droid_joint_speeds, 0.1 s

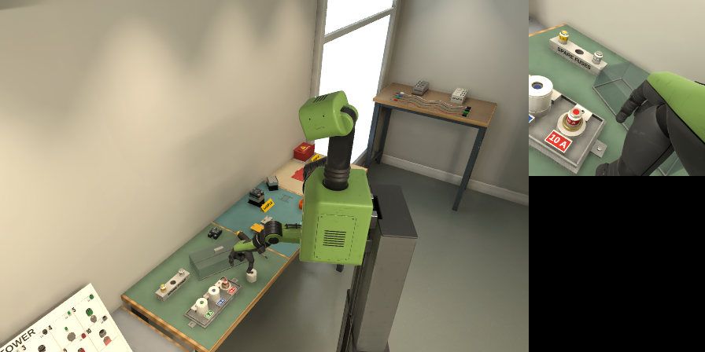R joints -28 16 127 -59 37, 345 -217 90, 11 15 -98, 93 -37 4, 38, tips 15 11 124, 15 83 125, 6 44 74, -10 40 66. Torso joints 874. Base. Camera 159 895 1219, 8 -84 -53, -99 -10 2

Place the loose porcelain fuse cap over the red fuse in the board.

[-0.21, 0.27, 0.10, -0.04, -0.23, 0.61, 0.000, 0.000, 0.000, 0.000, 0.000, 0.000, 0.000, 0.000, 0.000, 0.000, 0.000, 0.000, 0.000, 0.000, 0.000, 0.00]
